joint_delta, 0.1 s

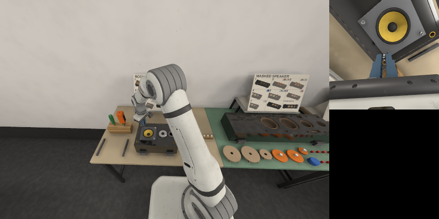R joints -36 37 100 0 43 -24, 505 324 179, 0 0 -100, -87 50 -1, 8. Torso joints 541. Base. Head 2 44. Camera 6 153 816, 72 3 -70, 4 -100 0

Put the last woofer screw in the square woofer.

R490519488503492507492 B500500500
